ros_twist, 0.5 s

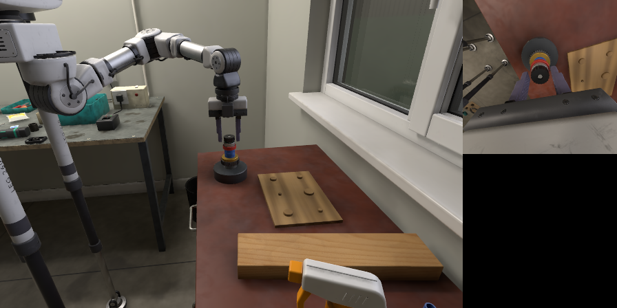R 698 -18 138, 0 0 -100, 99 -11 0, 43. Base. Camera 616 -787 450, 10 90 -43, 99 -13 -3

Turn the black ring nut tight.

twist: {linear: {x: 0.000, y: 0.000, z: 0.000}, angular: {x: 0.00, y: 0.00, z: 0.07}}
gripper: {position: 0.023}
cmd_vel: {linear: {x: 0.000, y: 0.000}, angular: {z: 0.000}}
